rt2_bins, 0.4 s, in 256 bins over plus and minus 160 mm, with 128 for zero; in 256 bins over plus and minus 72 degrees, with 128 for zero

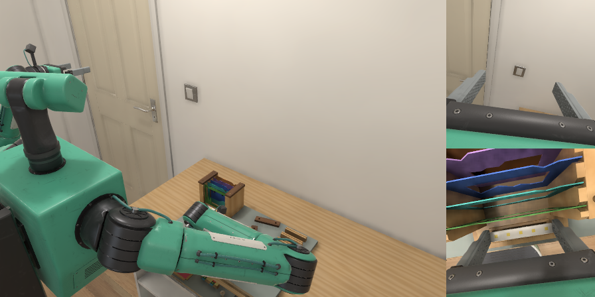R 447 -164 68, 31 -4 -95, 1 -100 4, 99. L 420 456 626, 100 5 -7, 5 -100 5, 110. Base. Camera -220 -757 1009, 67 55 -50, 63 -78 -1

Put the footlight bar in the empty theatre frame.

0 128 129 119 129 128 129 51 128 128 128 128 128 128 0 128 128 128
